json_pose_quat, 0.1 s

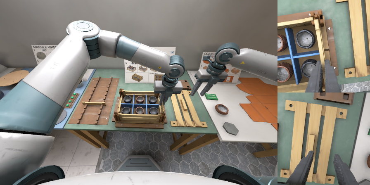R 511 -371 138, 0 0 -100, -3 -100 0, 50. L 457 -144 115, 3 0 -100, -3 -100 0, 7. Base. Head 0 49. Camera 134 -3 583, 66 0 -75, 0 -100 0
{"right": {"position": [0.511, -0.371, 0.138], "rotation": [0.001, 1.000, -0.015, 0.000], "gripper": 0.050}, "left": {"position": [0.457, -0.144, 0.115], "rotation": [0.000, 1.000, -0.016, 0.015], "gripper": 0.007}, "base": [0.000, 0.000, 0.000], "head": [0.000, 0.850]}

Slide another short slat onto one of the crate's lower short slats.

{"right": {"position": [0.511, -0.371, 0.139]}, "left": {"position": [0.458, -0.144, 0.108], "rotation": [0.000, 1.000, -0.016, 0.001], "gripper": 0.000}}
